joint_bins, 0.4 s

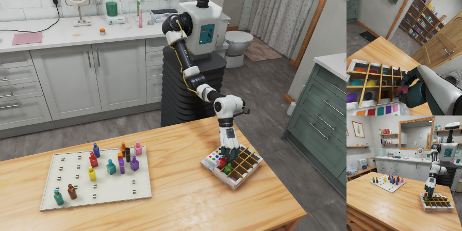R joints 43 -5 68 -15 -71 15, 665 -214 86, 5 -2 -100, 97 -22 5, 18, tips 15 30 124, 22 63 126, 4 63 125, -10 40 66, -22 39 59. Torso joints 386. Base. Camera 1193 -803 923, -67 37 -64, 45 89 6

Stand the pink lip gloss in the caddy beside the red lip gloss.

131 129 137 125 114 132 81 128 123 128 129 134 128 129 133 128 128 128 128 128 128 128 128 128 128 128
